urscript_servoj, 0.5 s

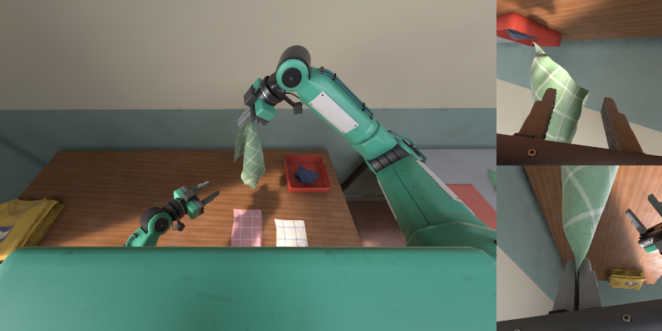R joints 64 24 -51 112 76 -87 159, 540 19 1193, 14 56 -81, -98 -5 -21, 2. L joints -24 25 -10 131 50 -37 -32, 426 144 961, 69 -64 -34, 68 73 0, 50. Torso joints 757. Base. Head 0 54. Camera 127 1 1538, 58 0 -81, 0 -100 0
servoj([1.1246, 0.4166, -0.8984, 1.9525, 1.3213, -1.5228, 2.7726]) # right
rq_move(251) # right
servoj([-0.4114, 0.4450, -0.1675, 2.2938, 0.8709, -0.6399, -0.5657]) # left
rq_move(139) # left
set_torso([0.757])
set_base([0.000, 0.000, 0.0000])
set_head([0.0005, 0.9485])

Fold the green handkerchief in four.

rq_move(254) # right
